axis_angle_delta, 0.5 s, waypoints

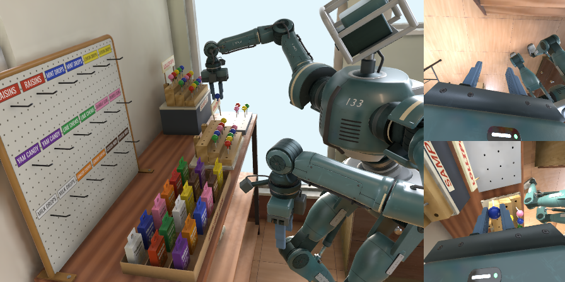R 264 -610 190, -4 3 -100, -82 56 5, 24. L 436 217 124, 0 0 -100, -72 -69 0, 53. Base. Camera 775 756 686, -29 -85 -44, -93 36 -9

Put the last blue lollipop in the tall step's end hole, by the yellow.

right position: 5.5 7.1 -1.0; rotation: 0.70 0.67 -0.23 1.3; gripper: 2.1
left position: 0.0 0.0 0.0; rotation: -0.60 -0.80 0.04 0.4
base: 0.0 0.0 0.0
